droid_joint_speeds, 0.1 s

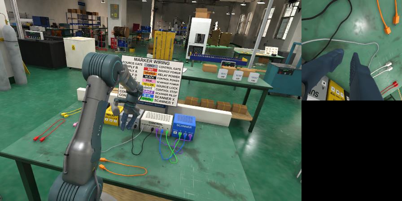R joints 15 22 103 12 65 -50, 506 -79 905, -11 23 -97, -46 85 26, 21. Torso joints 44. Base. Camera -337 -197 1481, 91 -3 -41, 0 -100 8

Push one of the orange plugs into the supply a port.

[-0.24, -0.31, 0.49, -0.27, 0.00, -1.08, 0.77, 0.000, 0.000, 0.000, 0.00]
